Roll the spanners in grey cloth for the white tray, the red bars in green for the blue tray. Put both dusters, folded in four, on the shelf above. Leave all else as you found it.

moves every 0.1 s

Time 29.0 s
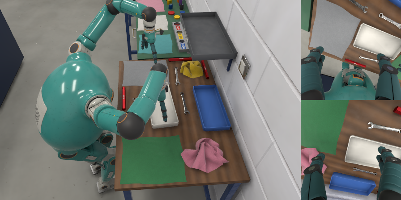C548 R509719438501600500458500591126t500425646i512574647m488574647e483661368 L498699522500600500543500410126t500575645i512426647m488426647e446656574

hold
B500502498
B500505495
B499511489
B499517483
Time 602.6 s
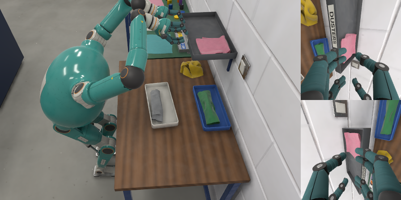C548 R537654495588546510454589497021t500480645i512518646m488518647e482652419 L536654521589546501546411503021t500519645i512482647m488481646e470651590

R491500500 L490500500
hold
R500500500
R500500500
R500501500500501501500 L500501500
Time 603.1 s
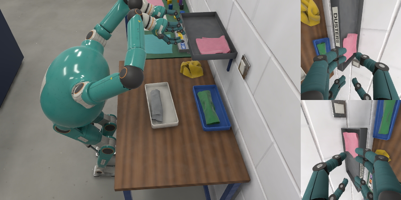C548 R535654495588547510453588497021t500480645i512518646m488518647e482651419 L533654521588547501547412503021t500519645i512482647m488481646e470651591

R500506502501502502500 L500507503500500501500
R499513504502502503500t500499500i500501500m500501500 L500513507500499503500t500501500i500499500m500499500
R499521505504503504500e503502503 L499520511500499504500
R498526506505505505500t500498500i500502500m500502500 L497526514500499505500t500502500i500498500m500498500
R497530508506506506500 L497531516501499506500
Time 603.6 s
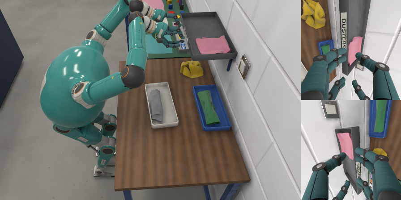C548 R534663497585551508448585505023t500479645i512519647m488519647e483652421 L533663526586552502552414503023t500520645i512481647m488480647e470654595

R498534509506506507500t500498500i500502500m500502500 L497533518501499507500t500502500i500498500m500498500
R498535508506506508500 L497535518500499507500
R497535508507506508500t500498500i500502500m500502500 L497535517500499507500t500502500i500498500m500498500e496512518
R498534509507506507500 L497534517500499507500
R499534509506507507500i500502500m500502500 L498534518500499507500t500502500i500498500
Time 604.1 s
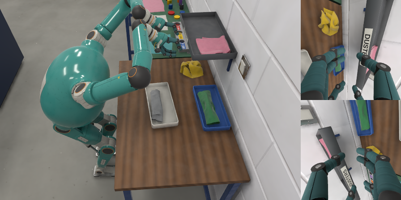C548 R533682502579562505439576521028t500477645i512522647m488522647e489658425 L531681535579562504562421504028t500523646i512478647m488478647e469661604

R500533511506507507500t500499500 L500533518500500506500m500499500
R502532511506506507500e509510511 L502532517500500506500
R504531512506506506500e508510511 L504531517500499506500
R505529512506506506500 L505529515500500506500
R507530513505506506500 L507529516500500506500
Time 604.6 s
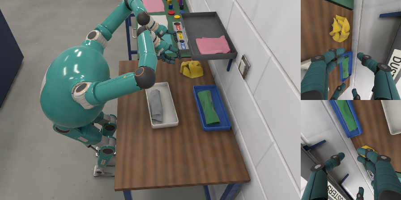C548 R534699508571570503434565537030t500476645i512523647m488523647e494664432 L532699544571570504570429504030t500524646i512477647m488477647e467669612

R508528515505506505500 L508528516500500505500e496510510
R508528515505506505500 L508529516500500505500
R508528514505506506500t500499500i500501500 L508528515500500505500i500499500m500499500
R509529514505505506500 L509529515499500506500
R509528515505505505500 L509528516499500505500
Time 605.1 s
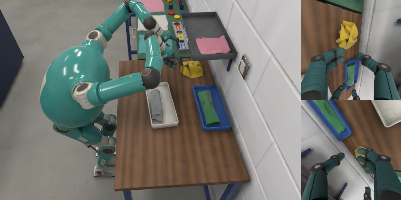C548 R539715516563577503432554550031t500475646i512524647m488523647e499673440 L536715553564577504577436505031t500524646i512476647m488477647e466676617

R508527514505506505500 L508527515500500505500
R507525513505506505500 L507526514500500505500
R506521511504504504500 L506521511500500504500
R504516508503503503500 L505515508500500503500
R502508504 L503508505
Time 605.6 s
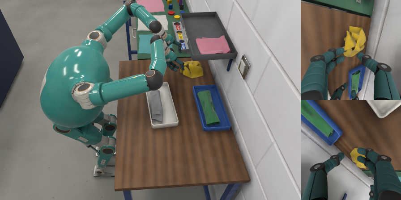C548 R542727522557582503433544560031t500475646i512524647m488523647e502681446 L540727560557582504582443505031t500524646i512476647m488476647e465681620

hold
hold
L499500499
R500500500 L499501500500501500500
L499502502503507501500e496497502
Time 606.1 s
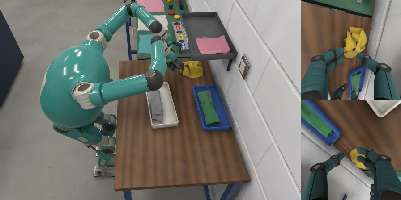C548 R542728522557582503433544560031t500475646i512524647m488523647e502681446 L540728560557582503582443504031t500524646i512476647m488476647e465682620

L499503504506513503500
L499503505507516503500
L499504506508517503500
L499504506508517503500
L499504506508517503500
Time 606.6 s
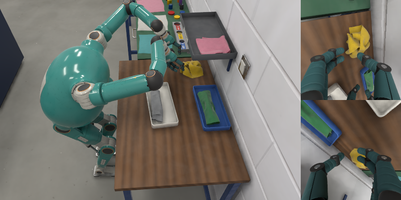C548 R542728523557582503433544560031t500475646i512524647m488523647e502681446 L539730563553585499582449473031t500524646i512476647m488476647e462682622

L499504506508516503500
L499504506508516504500
L499504505508517504500
L499504505508517503500i500501500
L498503505507516503500
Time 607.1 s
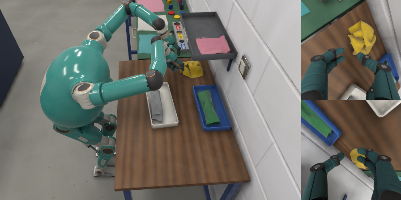C548 R542728522557582503433544560031t500475646i512524647m488523647e502681446 L539732566547588496571460442031t500524646i512476647m488476647e461682623

L498503505507516503500
L499504506508517503500e498496500
L499505505508517503500e500497499
L499503505508517503500
L499504505508517504500m500501500
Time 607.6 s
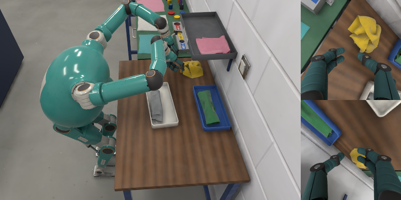C548 R542728522557582503434544560031t500475646i512524647m488523647e502681446 L538734568540592496551474418031t500524646i512477647m488476647e461682624

L499504505508516504500
L499504505508516503500
L499504505508517503500
L499504505508517503500
L499504505507516503500
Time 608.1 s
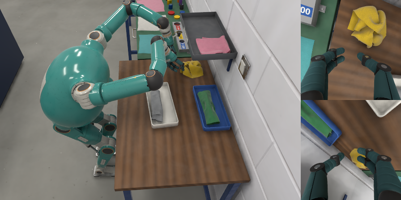C548 R542728523557582503433544560031t500475646i512524647m488523647e502681446 L537736571534594498527488404030t500524646i512477647m488477647e462683623

L500504505507516503500
L500504505508517503500
L501504504508517503500
L501504504508516503500
L501504504508516504500
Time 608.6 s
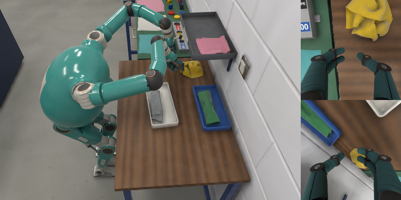C548 R542728523557582503433544560031t500475646i512524647m488523647e502681446 L537739574528596502493504400030t500524646i512477647m488477647e464684621

L502504504508516504500e505497495
L502504504508516503500
L503504505508516503500
L504505506509516504500
L506506505509516505500
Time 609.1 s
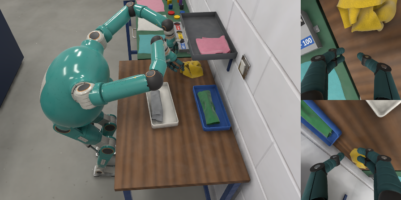C548 R542728523557582503433544560031t500475646i512524647m488523647e502681446 L538741577523597510463518409030t500524646i512477647m488477647e468683619

L506506504509516505500
L507506504509515505500
L508506505509515504500
L509506504508516504500
L508506504508516505500
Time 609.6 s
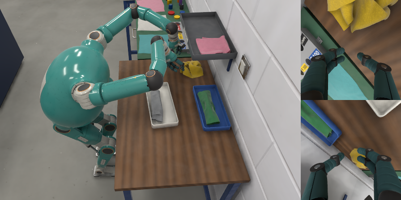C548 R542728522557582503433544560031t500475646i512524647m488523647e502681446 L542744579519596519439526425030t500524646i512477647m488477647e473685614

L508506504509516505500
L509506504509516504500
L509506503509515504500
L508506504509515504500
L508505503509515504500
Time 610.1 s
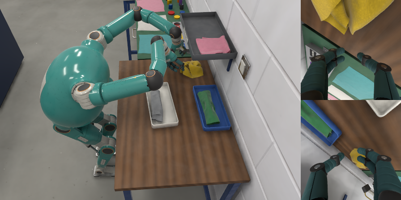C548 R542728523557582503433544560031t500475646i512524647m488523647e502681446 L547748582517594531416530455030t500524646i512477647m488477647e478686609

L508505503508514504500
L505503502505509503500
hold
hold
hold
hold
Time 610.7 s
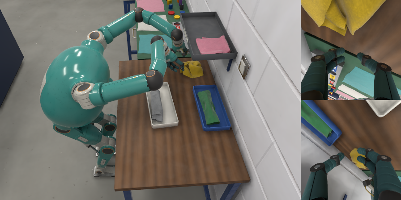C548 R542728523557582503433544560031t500475646i512524647m488523647e502681446 L549749583518592535410530469030t500524646i512477647m488477647e479687607

Le501508502
Le501516505
Re500500501 L500501500e501520504
Le501519503
Le501520503
